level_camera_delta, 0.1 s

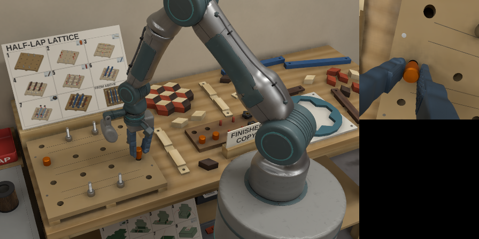R -124 1005 1139, -2 100 -1, -90 -2 -43, 24. Base. Camera 1077, 1 60 80, 100 -2 0

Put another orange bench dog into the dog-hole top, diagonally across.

R500504500501500500495
